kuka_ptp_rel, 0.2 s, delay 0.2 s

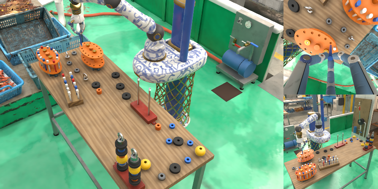R joints 24 44 -49 79 33 72 16, 383 -429 259, 0 -1 -100, 0 -100 1, 9, tips 0 -14 144, 11 6 143, -9 5 144. Torso joints 578. Base. Camera 1098 1300 1326, -44 -60 -67, -82 58 1

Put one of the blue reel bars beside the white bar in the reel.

PTP_REL {A1 0.62, A2 1.40, A3 0.98, A4 0.84, A5 0.87, A6 -1.80, A7 -0.74}
GRIP(12.3)
